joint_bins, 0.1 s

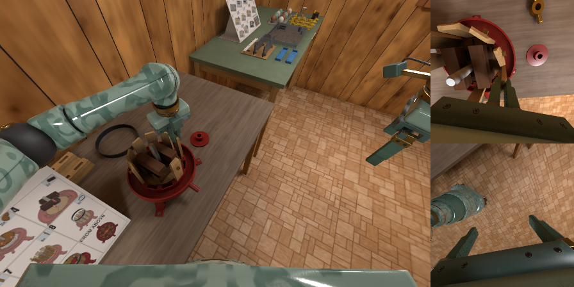R joints 103 80 -88 122 -124 119 138, 365 -371 323, 1 1 -100, 70 -71 0, 110. L joints 69 29 -69 94 109 -123 -36, 487 137 188, 1 1 -100, 67 -74 0, 9. Torso joints 381. Base. Camera 126 1 630, 60 1 -80, 1 -100 0

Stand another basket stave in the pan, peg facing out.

128 128 128 128 128 128 128 255 126 128 128 128 126 130 127 0 128 128 128 128
